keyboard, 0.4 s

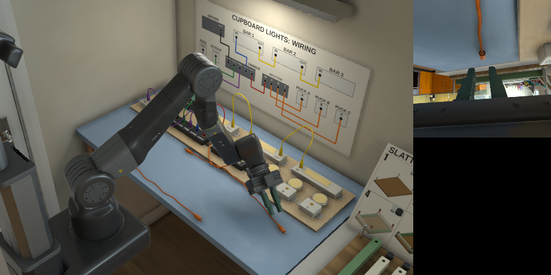R 239 1177 1131, 36 62 -70, 89 0 46, 21. Camera 1233, 1 61 79, 100 -1 0

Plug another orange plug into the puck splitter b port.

> d17 f29 s28 i3 j2
